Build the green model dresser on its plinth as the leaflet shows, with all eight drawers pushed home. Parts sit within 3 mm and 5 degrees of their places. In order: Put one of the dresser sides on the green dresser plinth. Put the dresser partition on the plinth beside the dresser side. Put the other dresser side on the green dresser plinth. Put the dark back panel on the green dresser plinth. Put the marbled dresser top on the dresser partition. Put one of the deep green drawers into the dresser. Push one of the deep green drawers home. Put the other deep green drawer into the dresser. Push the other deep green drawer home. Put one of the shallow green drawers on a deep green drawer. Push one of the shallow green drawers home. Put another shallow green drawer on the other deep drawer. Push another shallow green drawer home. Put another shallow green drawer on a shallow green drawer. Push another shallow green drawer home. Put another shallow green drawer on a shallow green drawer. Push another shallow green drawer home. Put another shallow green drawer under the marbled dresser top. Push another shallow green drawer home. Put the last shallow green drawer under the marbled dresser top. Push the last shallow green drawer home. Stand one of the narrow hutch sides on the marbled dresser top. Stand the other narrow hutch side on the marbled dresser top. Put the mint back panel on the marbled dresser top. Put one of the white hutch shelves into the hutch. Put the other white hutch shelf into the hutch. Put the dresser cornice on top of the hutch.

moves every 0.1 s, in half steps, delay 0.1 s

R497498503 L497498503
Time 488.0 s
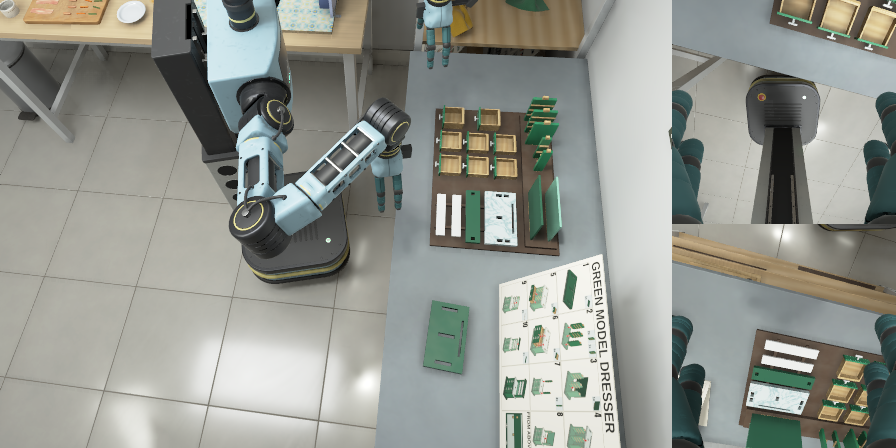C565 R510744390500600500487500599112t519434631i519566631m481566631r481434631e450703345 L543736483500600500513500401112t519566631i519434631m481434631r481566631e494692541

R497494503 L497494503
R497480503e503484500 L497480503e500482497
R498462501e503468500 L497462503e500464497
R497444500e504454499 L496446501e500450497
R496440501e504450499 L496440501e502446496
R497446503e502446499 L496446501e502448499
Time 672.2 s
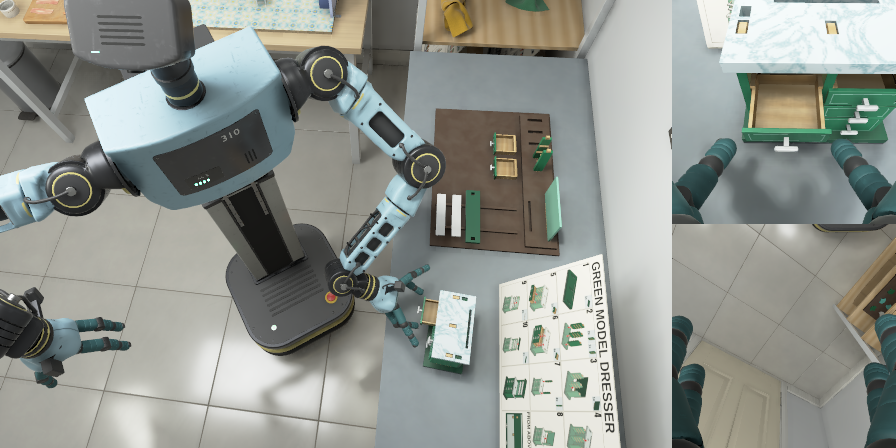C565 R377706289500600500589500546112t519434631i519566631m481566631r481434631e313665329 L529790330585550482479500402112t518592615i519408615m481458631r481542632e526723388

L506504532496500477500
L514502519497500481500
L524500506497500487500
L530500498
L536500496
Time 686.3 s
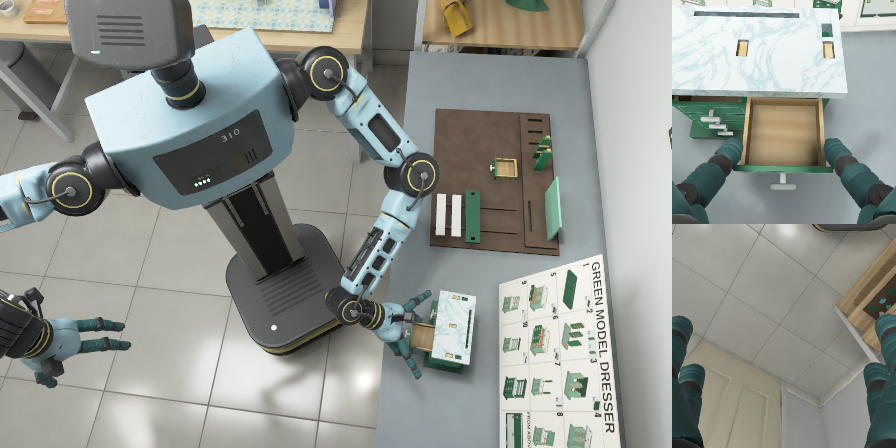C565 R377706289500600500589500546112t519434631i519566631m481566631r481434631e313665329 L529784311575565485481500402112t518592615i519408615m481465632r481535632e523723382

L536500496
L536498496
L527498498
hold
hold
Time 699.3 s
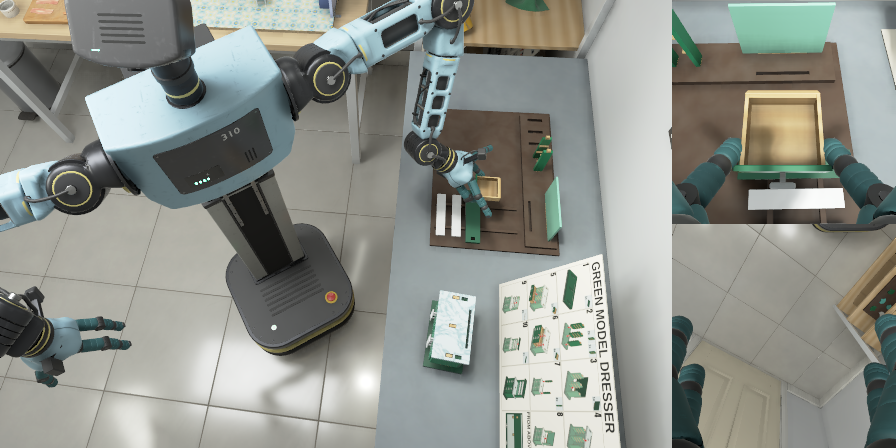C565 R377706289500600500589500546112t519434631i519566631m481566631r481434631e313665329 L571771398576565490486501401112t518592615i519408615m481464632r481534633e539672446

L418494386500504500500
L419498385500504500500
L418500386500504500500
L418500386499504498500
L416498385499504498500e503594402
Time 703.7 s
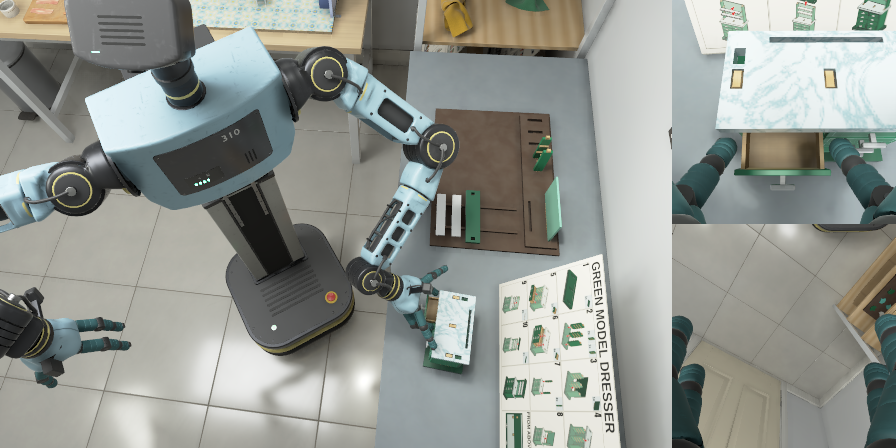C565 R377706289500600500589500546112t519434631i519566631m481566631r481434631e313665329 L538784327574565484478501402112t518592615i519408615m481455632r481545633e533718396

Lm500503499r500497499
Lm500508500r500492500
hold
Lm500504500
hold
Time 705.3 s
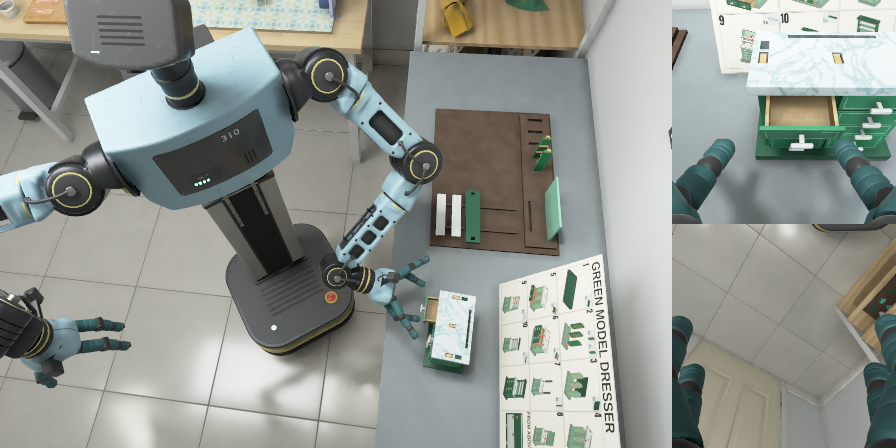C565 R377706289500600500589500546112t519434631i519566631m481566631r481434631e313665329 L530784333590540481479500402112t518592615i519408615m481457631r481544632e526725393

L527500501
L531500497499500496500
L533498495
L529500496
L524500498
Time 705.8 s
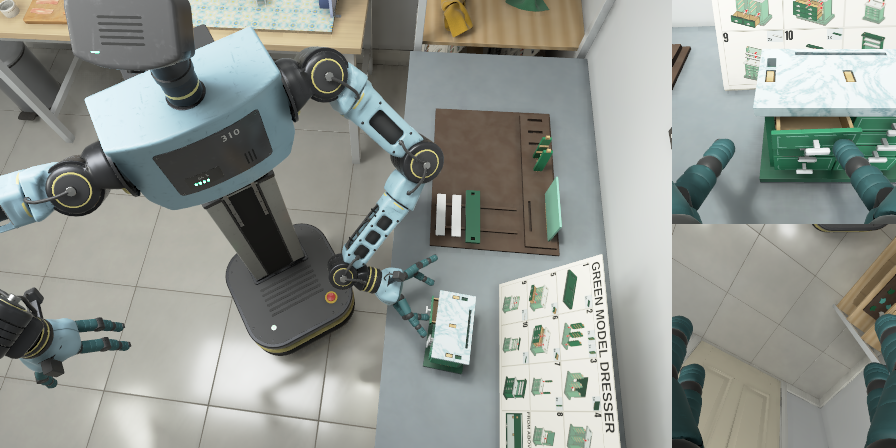C565 R377706289500600500589500546112t519434631i519566631m481566631r481434631e313665329 L535784333592534480479500402112t518592615i519408615m481457631r481544632e526725393

L520500499
L516498500
L511498501
hold
L504500502r500499499
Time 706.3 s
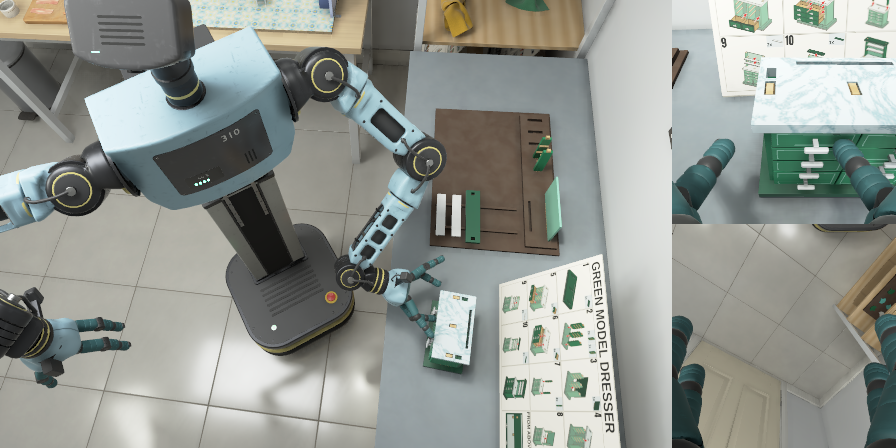C565 R377706289500600500589500546112t519434631i519566631m481566631r481434631e313665329 L539784332592534480479500402112t518592615i519408615m481457631r481543632e528724394

hold
Lr500498499
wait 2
Lr500499501
L500500503r500500501
L490496503501500504500r500500502
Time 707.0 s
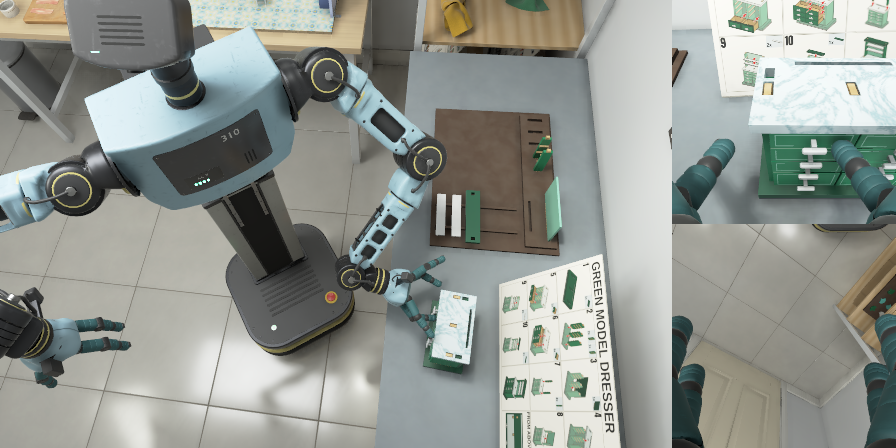C565 R377706289500600500589500546112t519434631i519566631m481566631r481434631e313665329 L539784332592534480479500402112t518592615i519408615m481457631r481542631e528723394

L475490505502500511500r500500502
L464478502504498520500r500500501
L462464496505498527500
L469460492505498527500r500500499
L478464493504500523500
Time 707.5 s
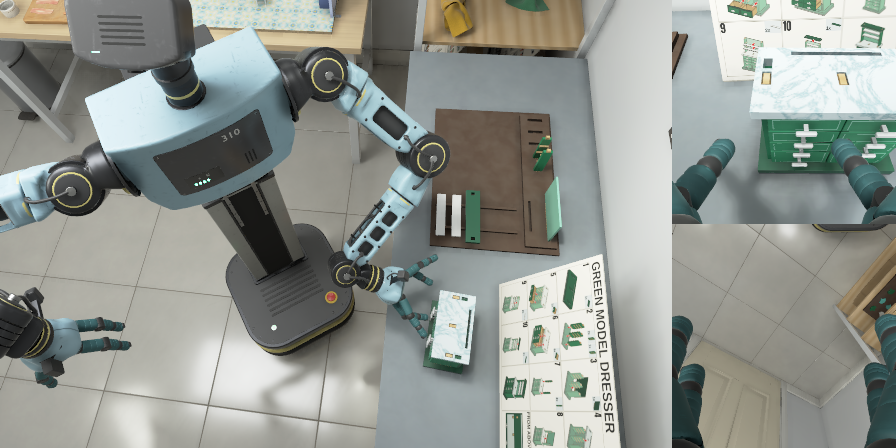C565 R377706289500600500589500546112t519434631i519566631m481566631r481434631e313665329 L533781332587546482479500402112t518592615i519408615m481457631r481543632e529722394

L489478496
hold
L498496501
hold
hold
hold
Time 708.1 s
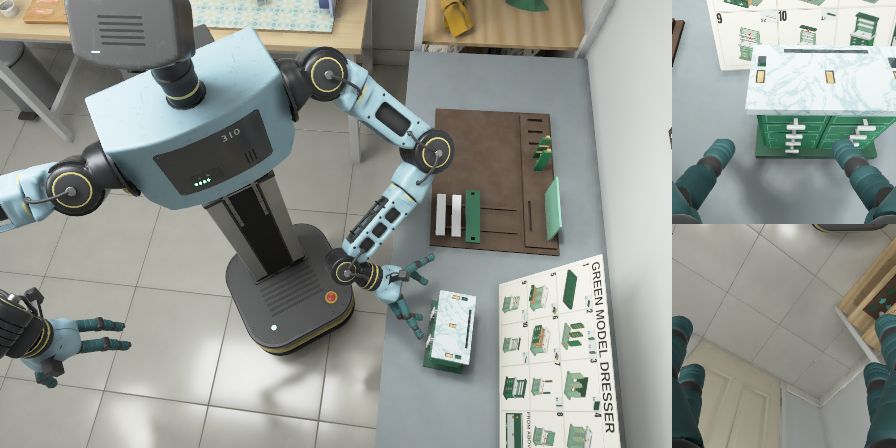C565 R377706289500600500589500546112t519434631i519566631m481566631r481434631e313665329 L531777331583553482479500402112t518592615i519408615m481457631r481543631e531720395

Lm500513500r500487500
Lm500516500r500484500
Lm500515500r500484500
Lm500514500r500486500
Lm500512500r500489499
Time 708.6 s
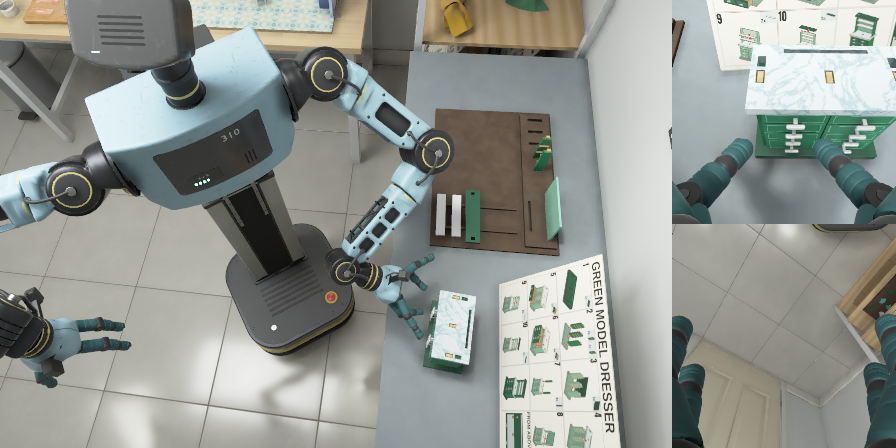C565 R377706289500600500589500546112t519434631i519566631m481566631r481434631e313665329 L531777331583552482479500402112t518592615i519408615m481472631r481528632e531720395

hold
hold
Lr500498500
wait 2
L517494520
L534488539
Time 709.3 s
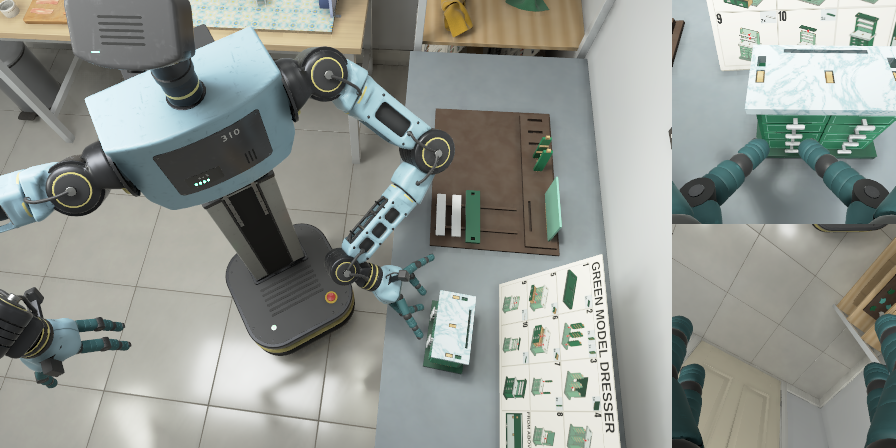C565 R377706289500600500589500546112t519434631i519566631m481566631r481434631e313665329 L531777331583552482479500402112t518592615i519408615m481482631r481518631e531720395

L559484568
L574482586500498500500
L586484600500496497500
L590488605
L593490605500496494500
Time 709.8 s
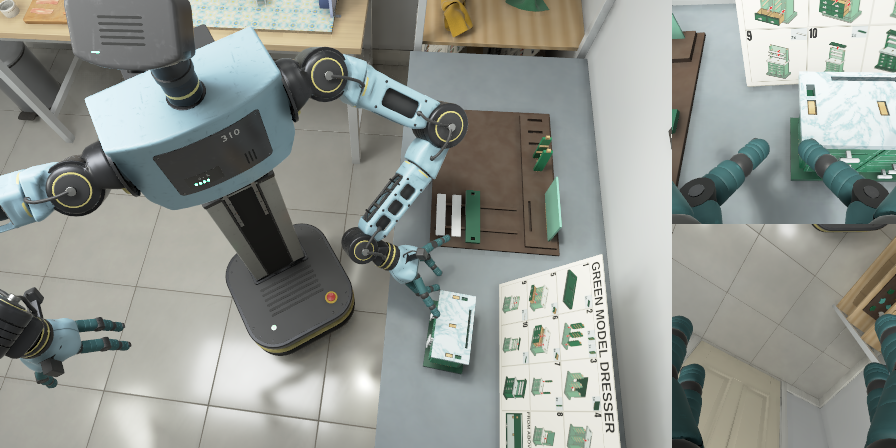C565 R377706289500600500589500546112t519434631i519566631m481566631r481434631e313665329 L542774344583552482479500402112t518592615i519408615m481482631r481518631e539712408

L592490603
L590492605499496496500
L590492605499496496500
L590492605
L590492605500498494500
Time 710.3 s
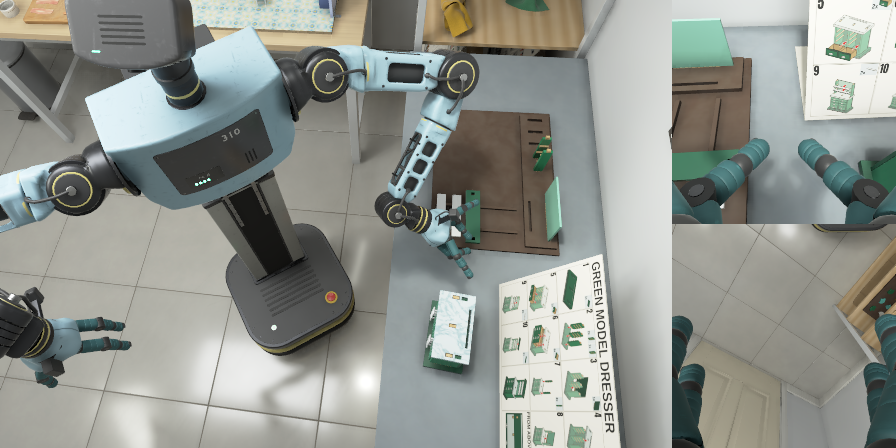C565 R377706289500600500589500546112t519434631i519566631m481566631r481434631e313665329 L562772366585550484482500402112t518592615i519408615m481482631r481518631e543698428

L590490605
L590490605499496496500
L590490605
L589492603500496497500
L589492603500496497500
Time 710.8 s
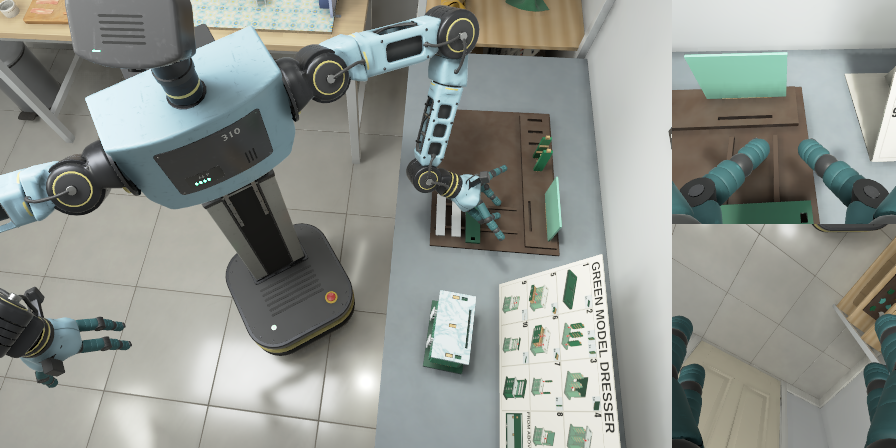C565 R377706289500600500589500546112t519434631i519566631m481566631r481434631e313665329 L582771387587547485484500401112t518592615i519408615m481482631r481518631e542683440

L589494606499496496500
L589496606499496496500
L589496606
L589496603500498497500
L590496605502496496500
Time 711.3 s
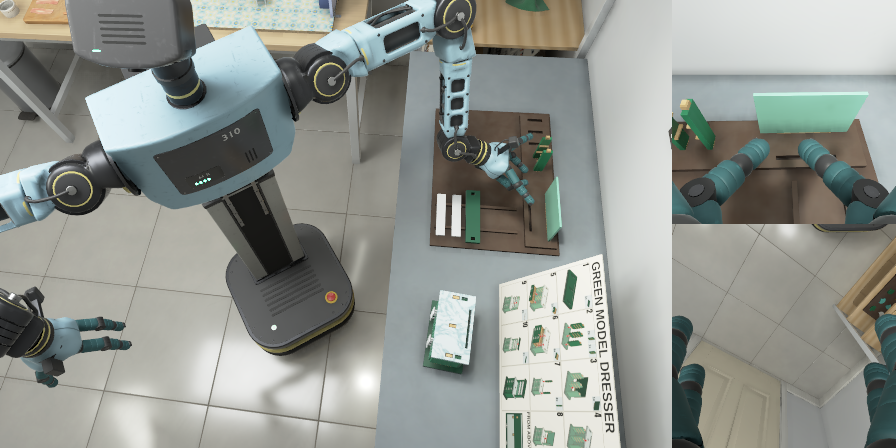C565 R377706289500600500589500546112t519434631i519566631m481566631r481434631e313665329 L601770409588545487486500401112t518592615i519408615m481482631r481518631e539676445

L587498604
L582502598500496497500
L561514574
L538524547
L515524521
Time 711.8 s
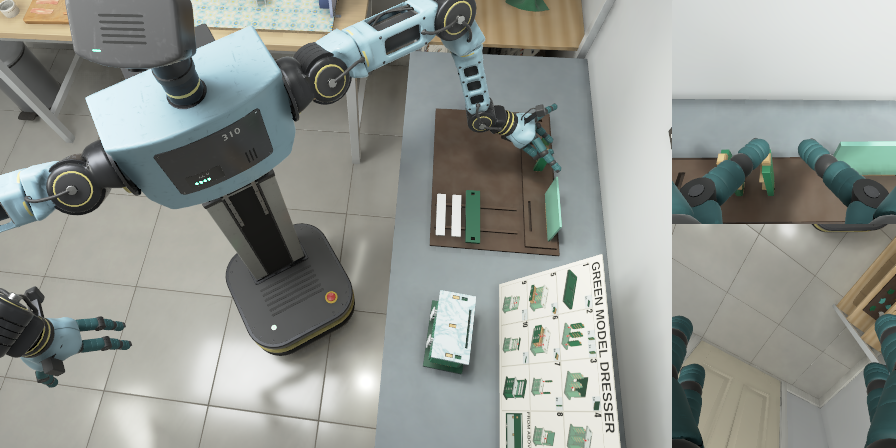C565 R377706289500600500589500546112t519434631i519566631m481566631r481434631e313665329 L620770430590543489487500401112t518592615i519408615m481482631r481518631e540677445

hold
hold
hold
hold
L497498500499500498500
L500502500
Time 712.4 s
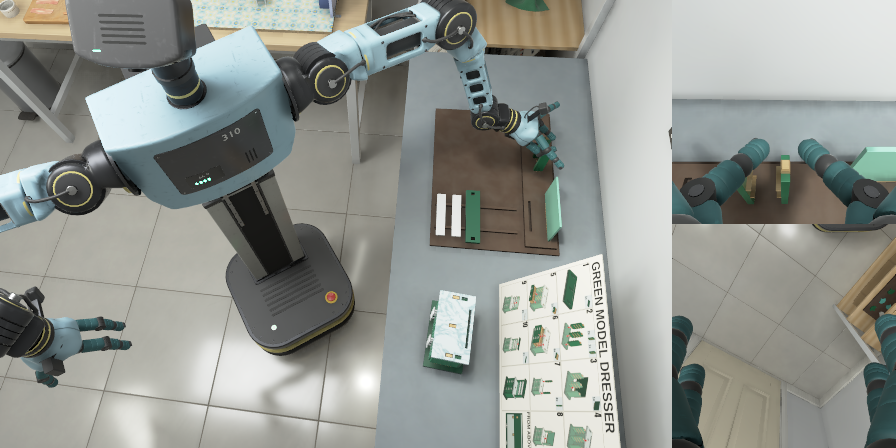C565 R377706289500600500589500546112t519434631i519566631m481566631r481434631e313665329 L622773433590543489488500401112t518592615i519408615m481482631r481518631e540680443

L500516500
L500530500
L497540500
L497544500
L497542500
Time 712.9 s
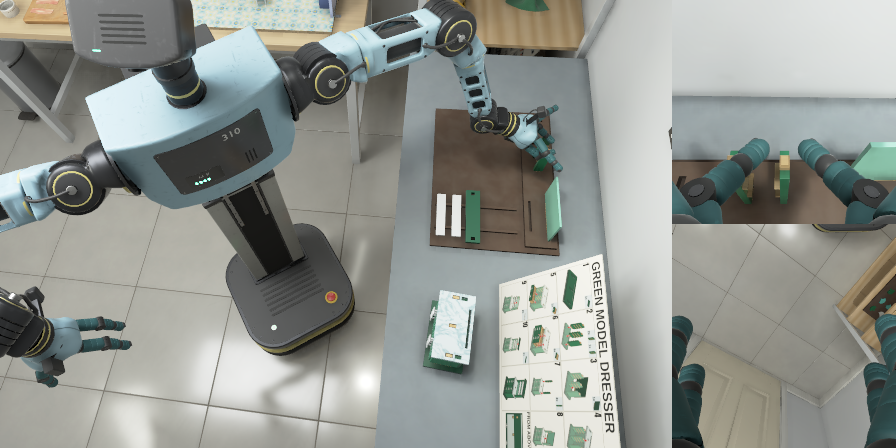C565 R377706289500600500589500546112t519434631i519566631m481566631r481434631e313665329 L622777432590542489488500401112t518592615i519408615m481482631r481518631e541685442

L497536500
L496524501
hold
hold
L498498501
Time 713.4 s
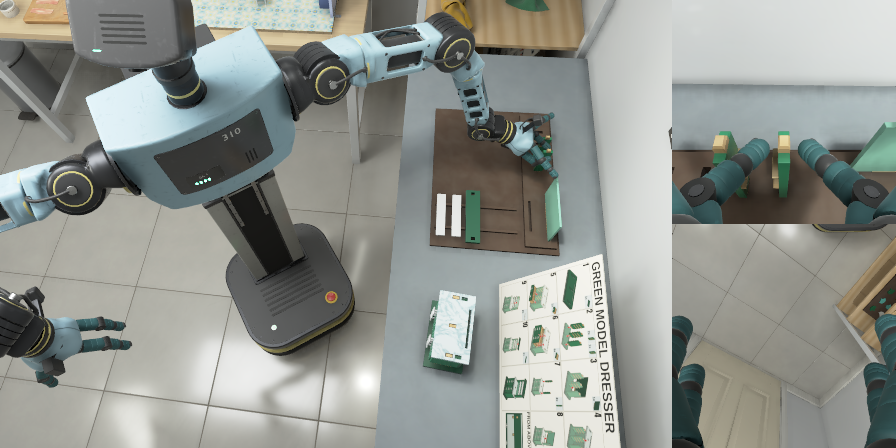C565 R377706289500600500589500546112t519434631i519566631m481566631r481434631e313665329 L622784432590542489487500401112t518592615i519408615m481482631r481518631e541691439

hold
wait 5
Lm500516495r500484495
Lm500517494r500483494
Lm500516494r500484494
Lm500516492r500484493
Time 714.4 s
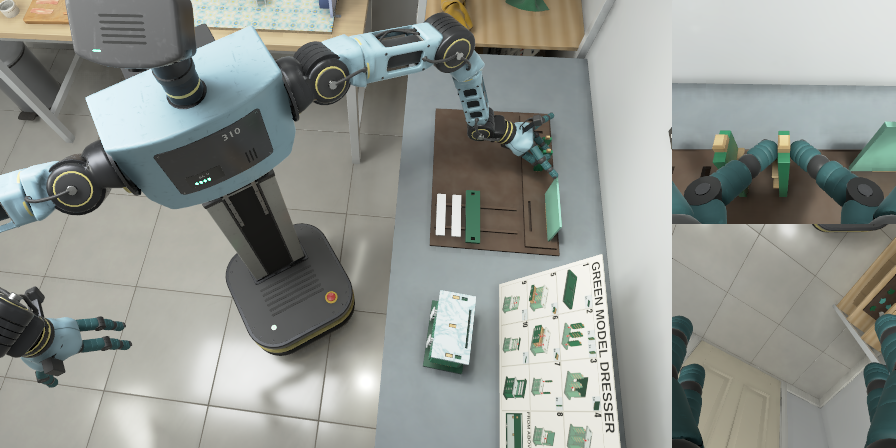C565 R377706289500600500589500546112t519434631i519566631m481566631r481434631e313665329 L622784432590542489488500401112t518592615i519408615m481490629r481510629e541691439

Lm500517491r500483491
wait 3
Lr500484492
hold
hold
L495478497
L490456488
L476440460
L460436429
L444442401
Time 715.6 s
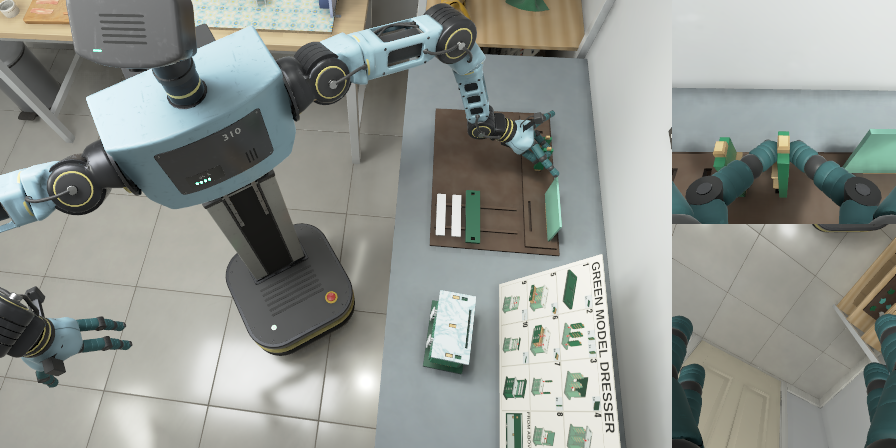C565 R377706289500600500589500546112t519434631i519566631m481566631r481434631e313665329 L620779430590543489488500401112t518592615i519408615m481490629r481509629e541685441

L438448388
L435456382500504500500
L435460379
L435462379
L434462380499504498500
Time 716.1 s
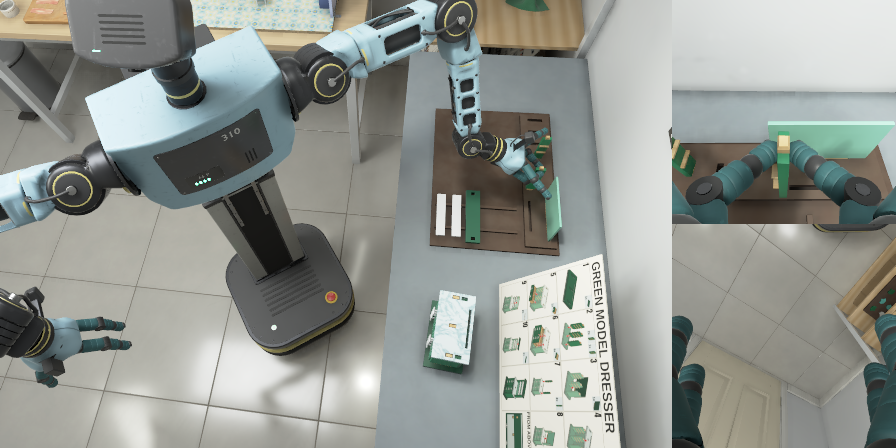C565 R377706289500600500589500546112t519434631i519566631m481566631r481434631e313665329 L608769408590543489487500401112t518592615i519408615m481490629r481509629e540677444

L434462380
L434462380499504498500
L434464380500504500500
L432464381
L432462381500504500500
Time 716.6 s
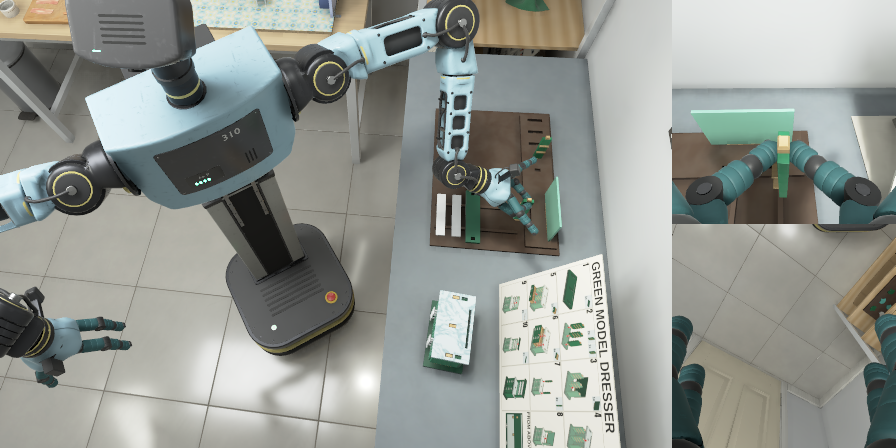C565 R377706289500600500589500546112t519434631i519566631m481566631r481434631e313665329 L594761382590542487485500401112t518592615i519408615m481490629r481509629e542681441

L432462381e516546444
L435462382499504498500e516544433
L435462382e514546422
L434466380
L432470381500502500500
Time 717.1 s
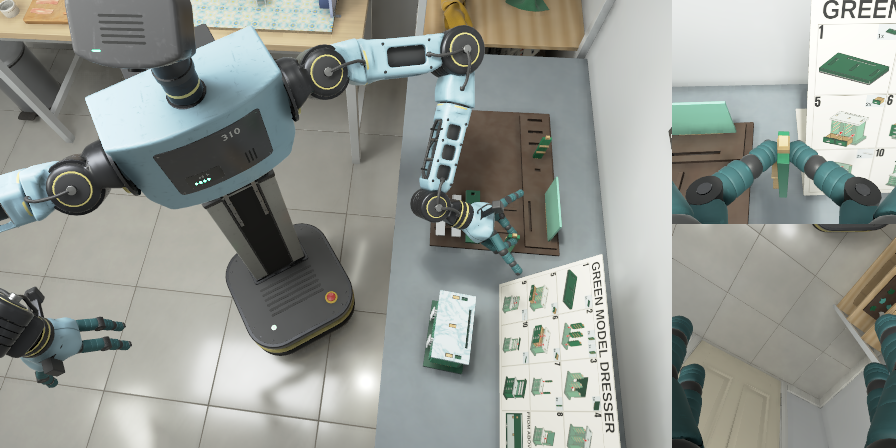C565 R377706289500600500589500546112t519434631i519566631m481566631r481434631e313665329 L580753356589542485483500401112t518592615i519408615m481490629r481509629e545691429

L432476381500504500500
L433480379
L433486379
L430492378499504498500
L430496378
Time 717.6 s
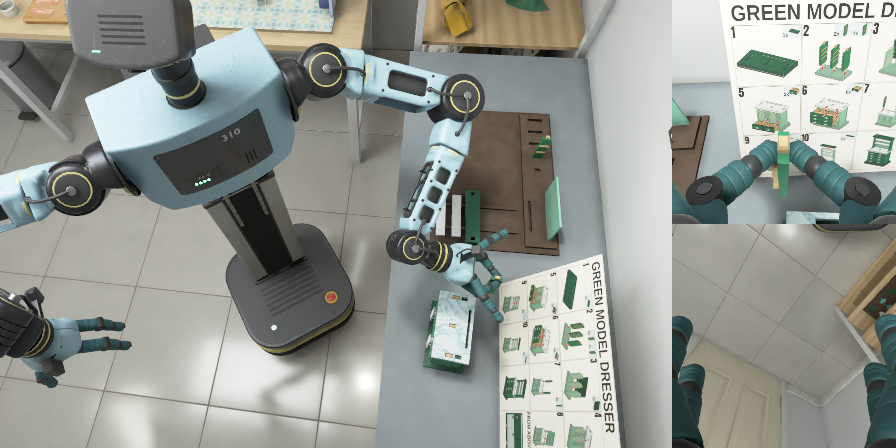C565 R377706289500600500589500546112t519434631i519566631m481566631r481434631e313665329 L566748330589542484482501402112t518592615i519408615m481490629r481509629e544702407

L431498380
L432498381498504501500
L436502389
L452518420
L472532455
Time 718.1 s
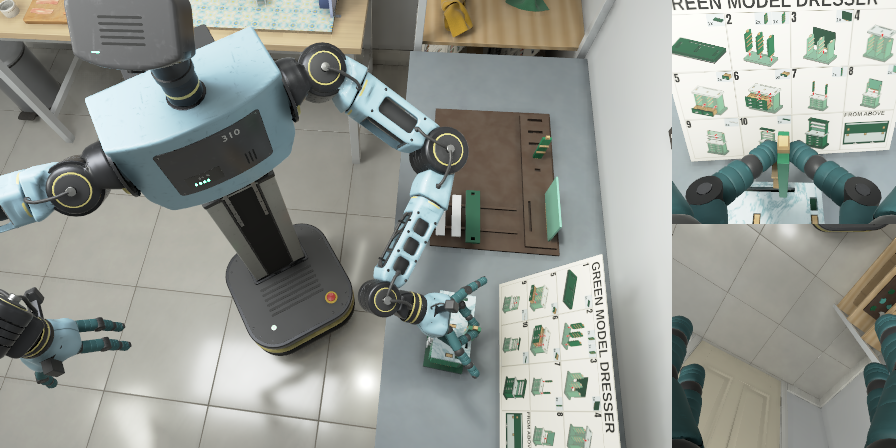C565 R377706289500600500589500546112t519434631i519566631m481566631r481434631e313665329 L552748304589542482480501402112t518592615i519408615m481490629r481509629e534709382

L490532485
hold
hold
hold
hold
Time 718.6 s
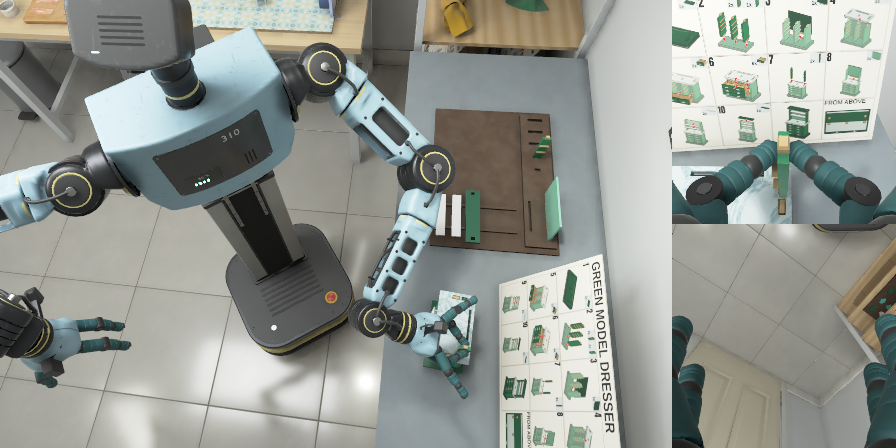C565 R377706289500600500589500546112t519434631i519566631m481566631r481434631e313665329 L548753298589542481479500402112t518592615i519408615m481490629r481509629e529711377

hold
hold
L503500503
hold
hold
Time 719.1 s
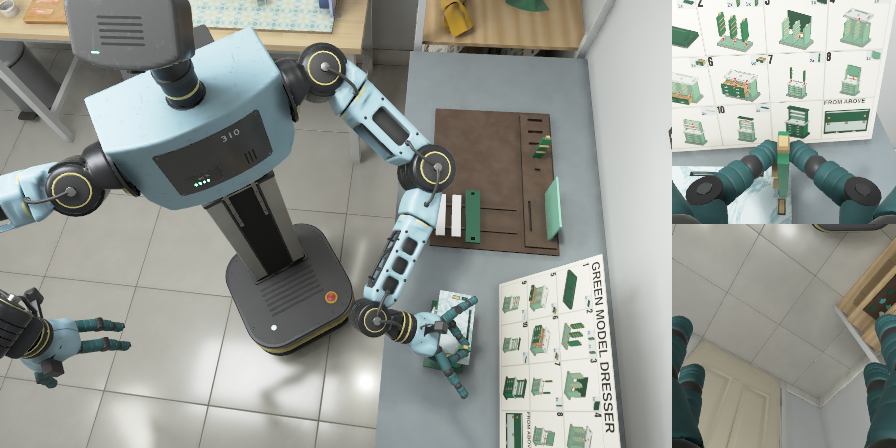C565 R377706289500600500589500546112t519434631i519566631m481566631r481434631e313665329 L548753298589542481479500402112t518592615i519408615m481490629r481509629e529711377

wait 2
L503500503500500497500
L504502502
L503506503500498497500
L503510503
L501512504
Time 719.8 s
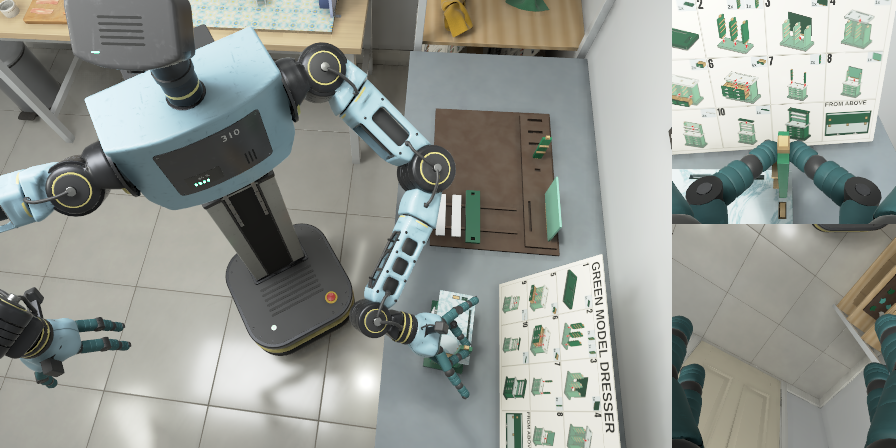C565 R377706289500600500589500546112t519434631i519566631m481566631r481434631e313665329 L549754298589541481479501402112t518592615i519408615m481490629r481509629e529711377

L500512503
L500512503
L500514503
L501516504
L501500502
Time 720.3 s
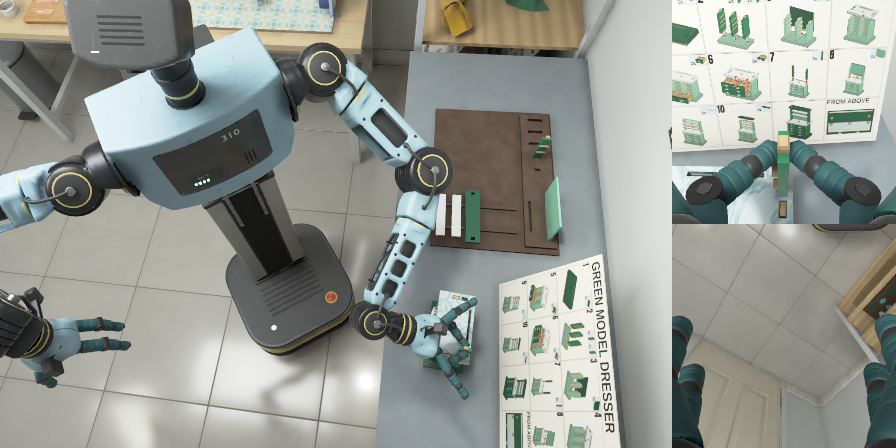C565 R377706289500600500589500546112t519434631i519566631m481566631r481434631e313665329 L549756298590541482480501402112t518592615i519408615m481491629r481509629e528712376

L504494502
hold
hold
hold
hold
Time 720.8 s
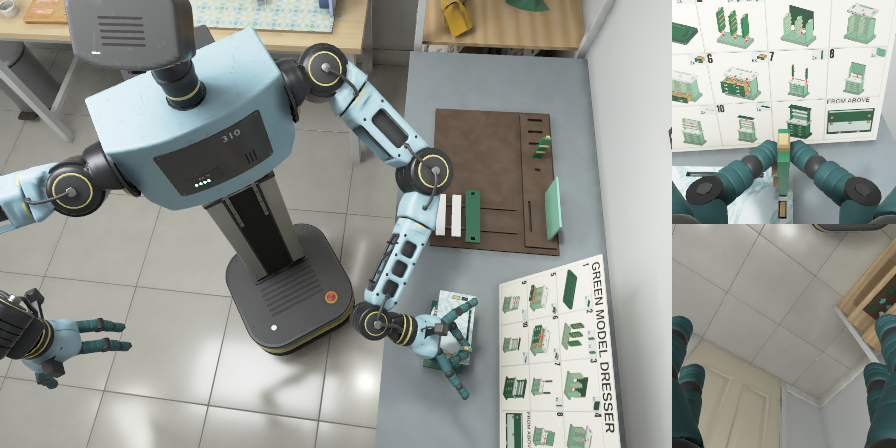C565 R377706288500600500589500546112t519434631i519566631m481566631r481434631e313665329 L549756298589541482480501402112t518592615i519408615m481491629r481509629e528712376

L500494503
L501488502
L501484502
L503482503
hold
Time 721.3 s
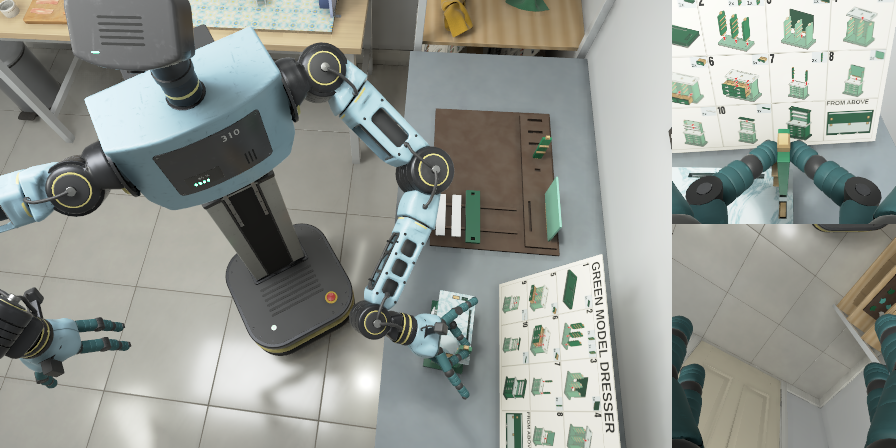C565 R377706289500600500589500546112t519434631i519566631m481566631r481434631e313665329 L549754298589541482480501402112t518592615i519408615m481491629r481509629e528711376

hold
hold
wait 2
L500504503500502503500
L500508503500502506500
L501510504501502507500
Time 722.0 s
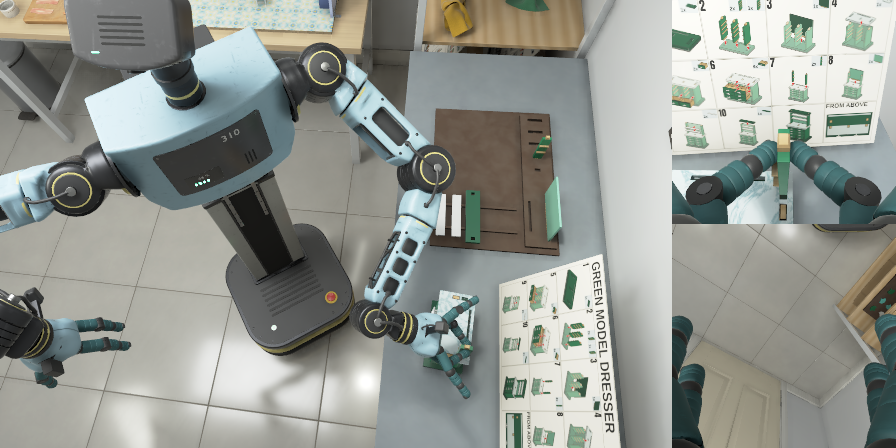C565 R377706289500600500589500546112t519434631i519566631m481566631r481434631e313665329 L549753298589541482480501402112t518592615i519408615m481491629r481509629e529711377

L503512503
L503512503
L500514503
L500514503
L500514503
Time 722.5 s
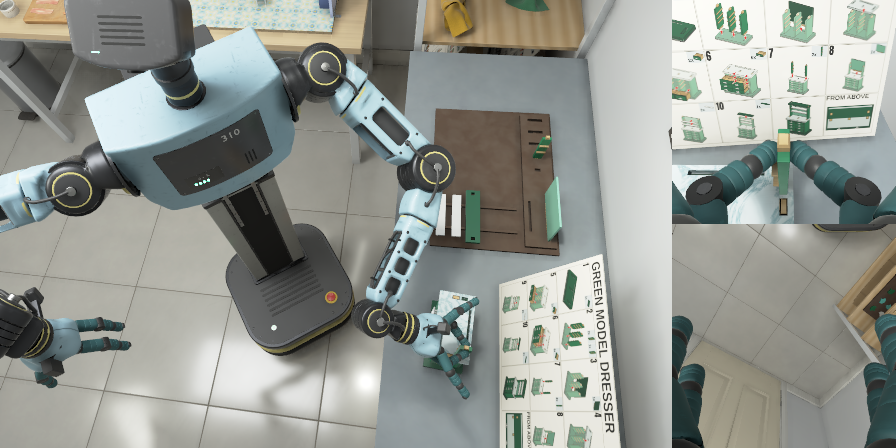C565 R377706289500600500589500546112t519434631i519566631m481566631r481434631e313665329 L549756298588544481479501402112t518592615i519408615m481491629r481509629e529712377

L500512503
L500514503
L500510503
hold
L500502503
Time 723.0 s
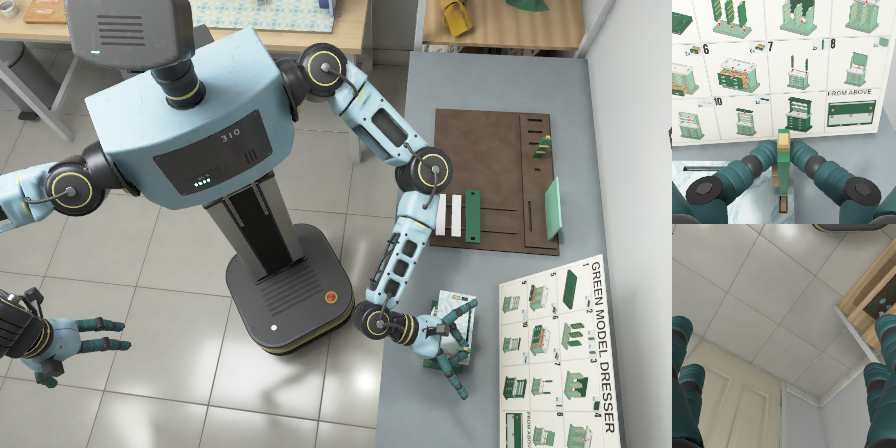C565 R377706289500600500589500546112t519434631i519566631m481566631r481434631e313665329 L549759298588544481479501402112t518592615i519408615m481491629r481509629e528713377

hold
hold
Lm500495499r500505499
Lm500493498r500507498
Lm500493498r500507498
Lm500490499r500509499
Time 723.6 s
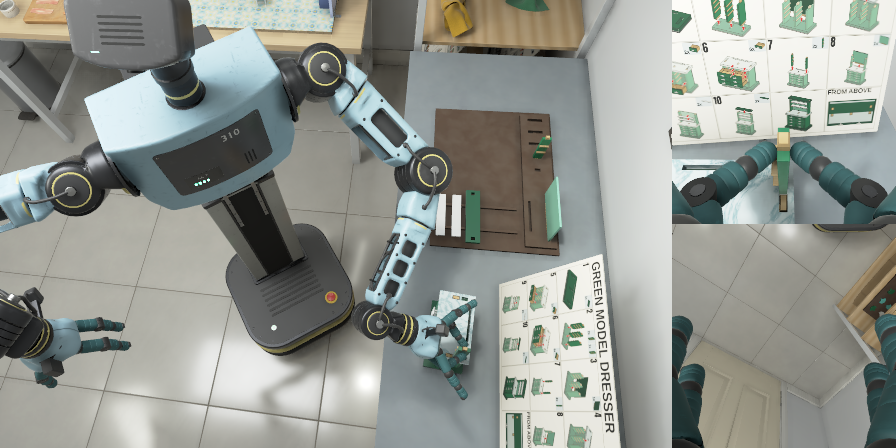C565 R377706289500600500589500546112t519434631i519566631m481566631r481434631e313665329 L549759298588544481479501402112t518592615i519408615m481486628r481513628e528713377

Lm500495502r500506502
Lm500498503r500502503
Lm500502503r500499503
Lm500502502
Lr500499501
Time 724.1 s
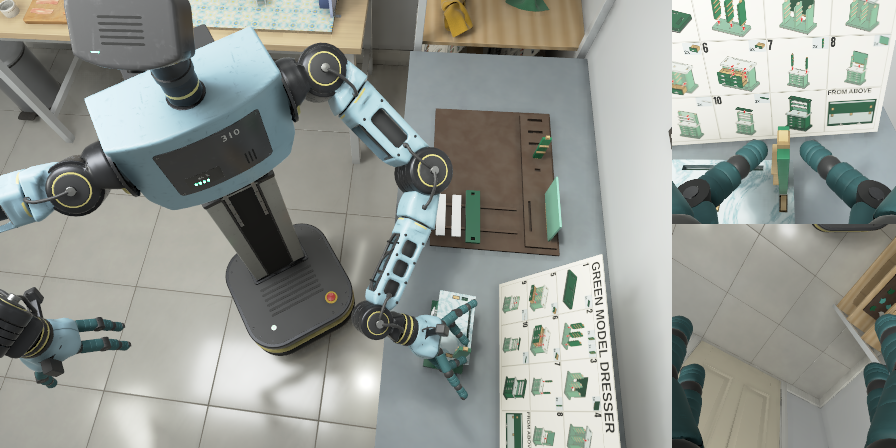C565 R377706289500600500589500546112t519434631i519566631m481566631r481434631e313665329 L549759298588544481479501402112t518592615i519408615m481481630r481519630e528713377

Lm500500501
Lr500500501
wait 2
L500488503
L500478503
L501460502
L503450503
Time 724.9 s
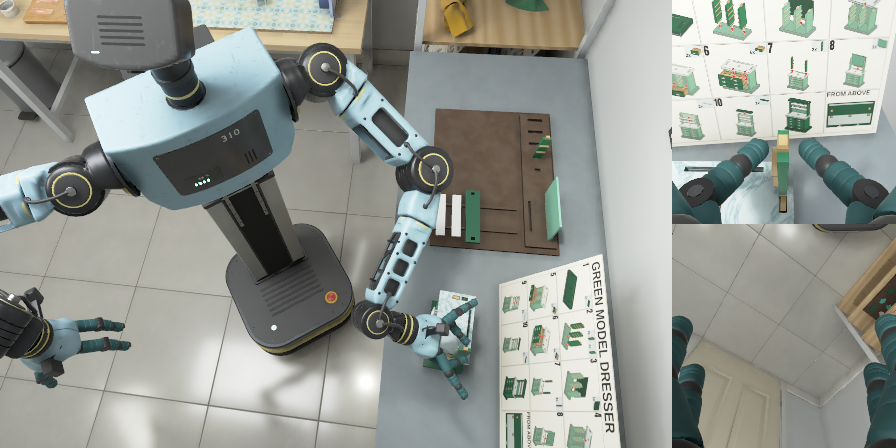C565 R377706289500600500589500546112t519434631i519566631m481566631r481434631e313665329 L549757298588544481479500402112t518592615i519408615m481481631r481518631e528712377

L503448503
L501454504
L500470503
hold
hold
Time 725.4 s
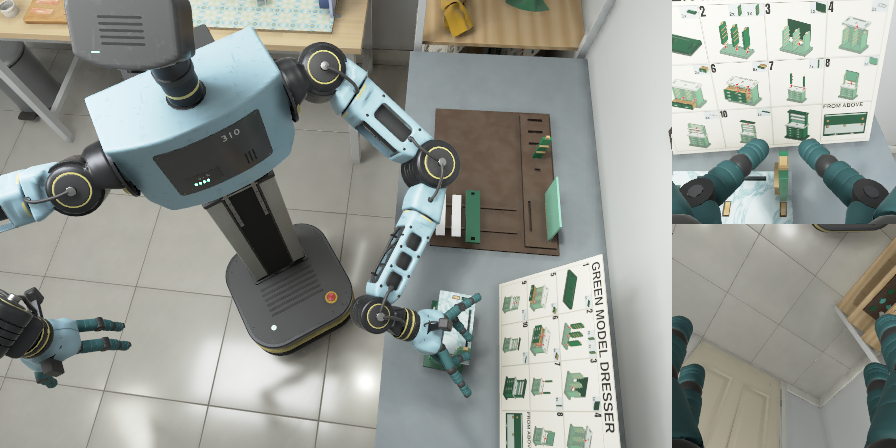C565 R377706289500600500589500546112t519434631i519566631m481566631r481434631e313665329 L549748298588544481479500402112t518592615i519408615m481482631r481518631e531709378

hold
hold
L512498526
L526498552500498500500
L543500584
L556500608
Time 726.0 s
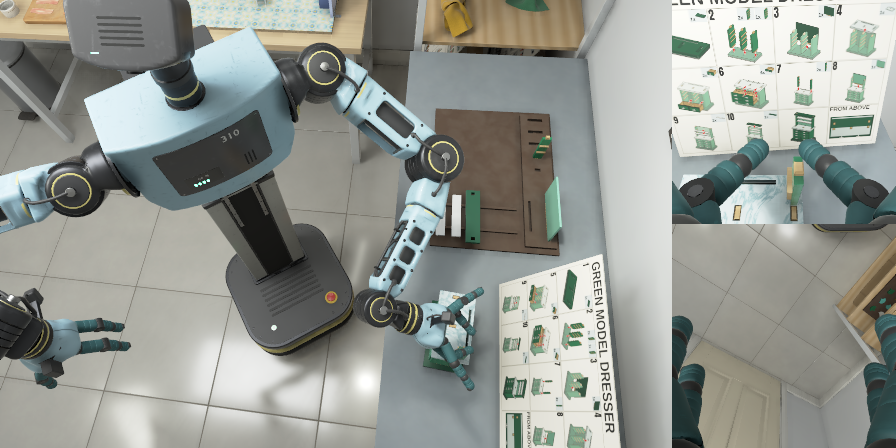C565 R377706288500600500589500546112t519434631i519566631m481566631r481434631e313665329 L551748303588544482479501402112t518592615i519408615m481482631r481518631e533708380

L562500624500496500500
L566500628
L564502630
L566504628500496497500
L563510628
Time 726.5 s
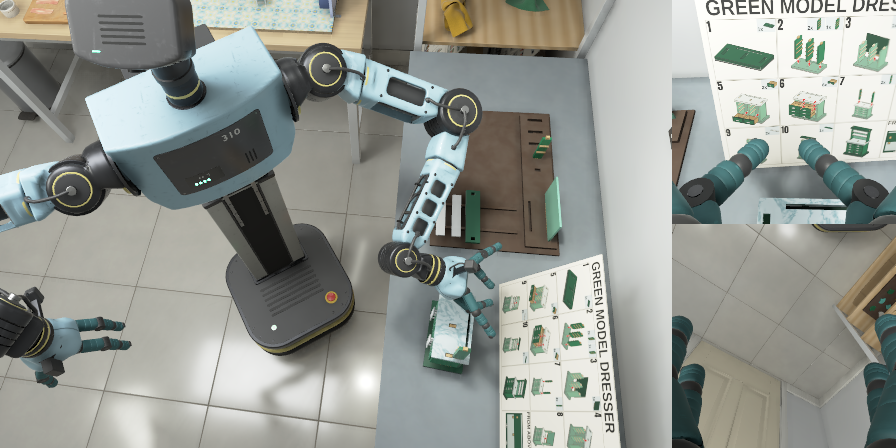C565 R377706289500600500589500546112t519434631i519566631m481566631r481434631e313665329 L564748328588544482480500402112t518592615i519408615m481482631r481518631e543703403

L563516628
L564522627500496500500
L563526625
L563532625500496500500
L560536625500496500500
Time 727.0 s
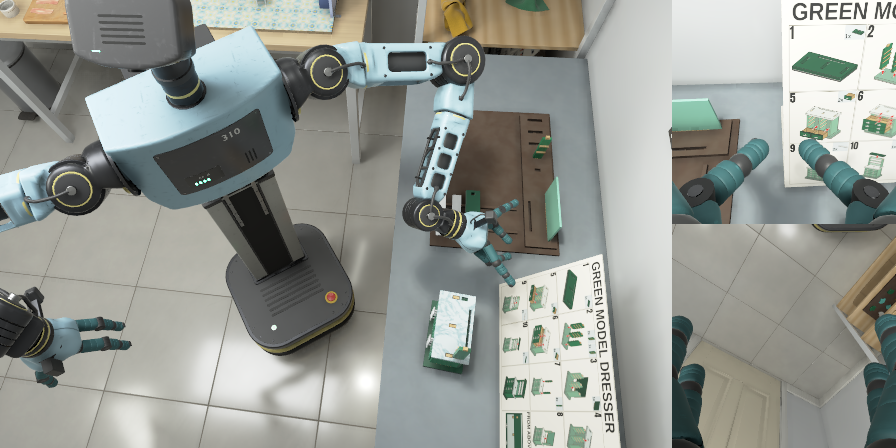C565 R377706289500600500589500546112t519434631i519566631m481566631r481434631e313665329 L578752354589543484482500402112t518592615i519408615m481482631r481518631e545693426

L560538622
L560538622500496500500
L560538622
L560536625
L560534625500496500500
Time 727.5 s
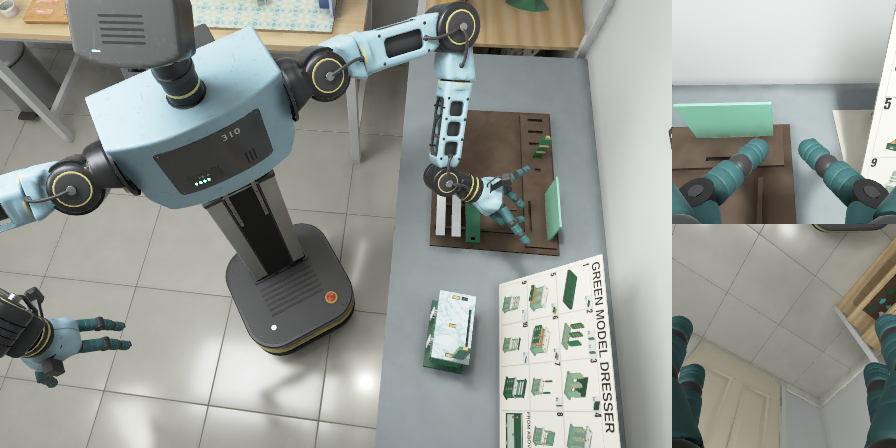C565 R377706289500600500589500546112t519434631i519566631m481566631r481434631e313665329 L591760380589543486484500401112t518592615i519408615m481482631r481518631e542682440

L560530625
L560526625
L560522625502498499500
L561516627
L561512627500496500500
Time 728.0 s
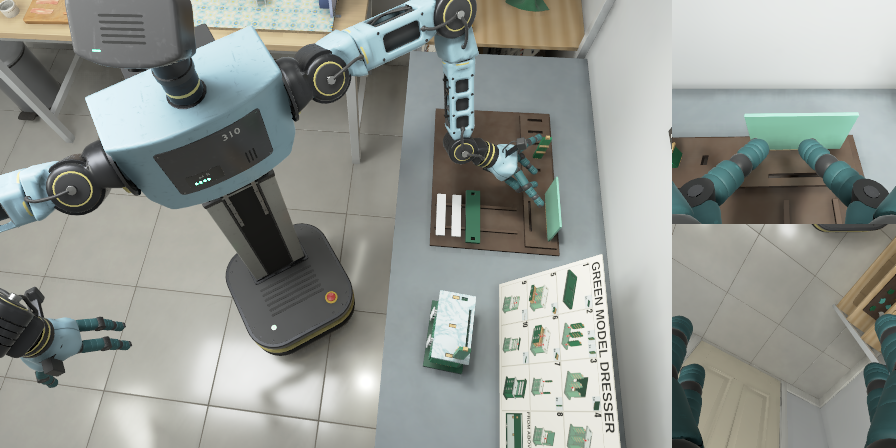C565 R377706289500600500589500546112t519434631i519566631m481566631r481434631e313665329 L604767406590542487486500401112t518592615i519408615m481482631r481518631e540676445

L560508628
L560508628501496502500
L560506625
L558508619502496499500
L543518593
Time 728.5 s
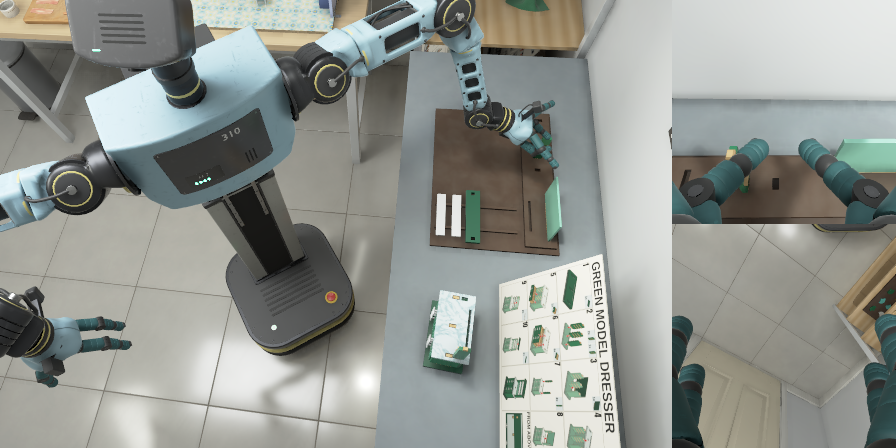C565 R377706289500600500589500546112t519434631i519566631m481566631r481434631e313665329 L618769433590543488487500401112t518592615i519408615m481482631r481518631e539675446

L527528559
L511526525
L502516509
hold
hold
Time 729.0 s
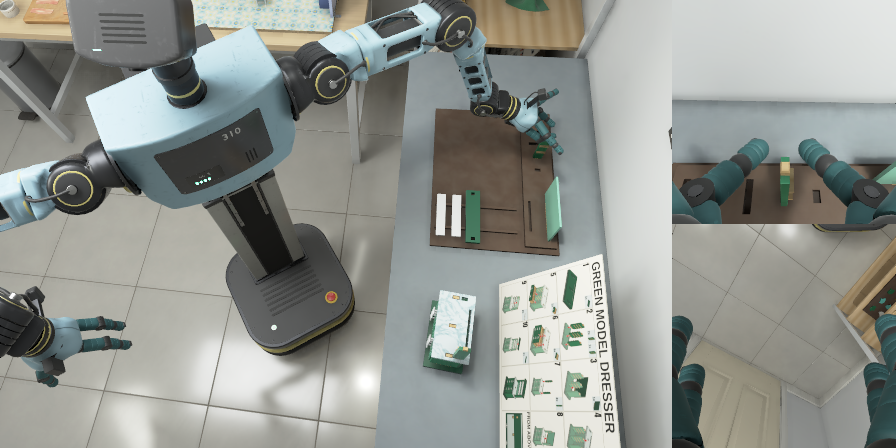C565 R377706289500600500589500546112t519434631i519566631m481566631r481434631e313665329 L623773443590542489488500401112t518592615i519408615m481482631r481518631e540681444

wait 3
L497498500
hold
hold
L497498500
hold
hold
L497514500
L497530500
